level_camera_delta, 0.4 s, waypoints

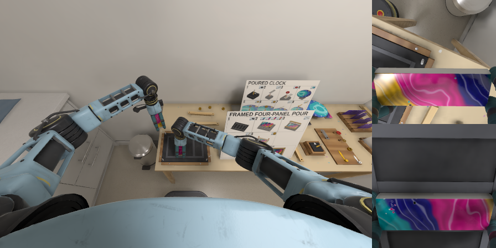R -33 704 295, -4 100 0, 1 0 -100, 112, tips 19 -66 130, 19 68 130, -19 67 130, -19 -67 130. L -158 562 396, 0 100 -1, -40 0 92, 112, tips 18 65 131, 19 -68 130, -19 -68 130, -19 66 131. Base. Head 0 57. Camera 728, 0 84 54, 100 0 0

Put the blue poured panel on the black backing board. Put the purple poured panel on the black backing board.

R500500500500500500500t500488495i500512493m500510494r500491495 L500500500500500500490t500484504i501520506m500519506r500488504 B500500500 E501500
